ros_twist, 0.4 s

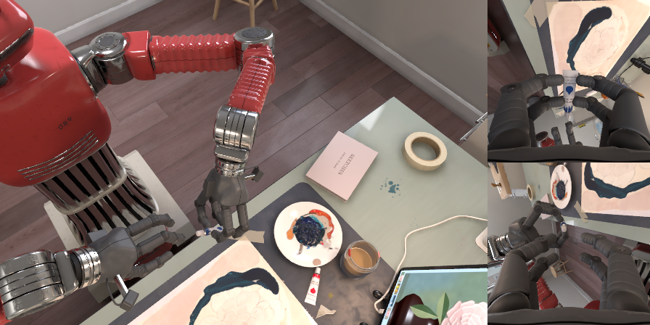R 574 97 956, 1 77 -64, -2 -64 -77, 36, tips 18 -26 146, 18 26 146, -18 26 146, -18 -26 146. L 599 191 889, 32 -48 -82, 94 3 34, 15, tips 18 17 130, 18 -14 130, -18 -13 129, -18 13 129. Camera 834 84 1603, -40 31 -86, 62 79 -1

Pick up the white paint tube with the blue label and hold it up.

right_twist: {linear: {x: 0.000, y: 0.047, z: -0.031}, angular: {x: 0.02, y: 0.00, z: -0.03}}
right_gripper: {position: 0.036}
right_thumb: {thumb_x: 0.000, thumb_y: 0.000, thumb_z: 0.000}
right_index: {index_x: 0.000, index_y: 0.000, index_z: 0.000}
right_middle: {middle_x: 0.000, middle_y: 0.000, middle_z: 0.000}
right_ring: {ring_x: 0.000, ring_y: 0.000, ring_z: 0.000}
left_twist: {linear: {x: -0.005, y: -0.042, z: 0.003}, angular: {x: -0.24, y: 0.12, z: 0.32}}
left_gripper: {position: 0.000}
left_thumb: {thumb_x: 0.000, thumb_y: 0.000, thumb_z: 0.000}
left_index: {index_x: 0.000, index_y: 0.000, index_z: 0.000}
left_middle: {middle_x: 0.000, middle_y: 0.000, middle_z: 0.000}
left_ring: {ring_x: 0.000, ring_y: 0.000, ring_z: 0.000}
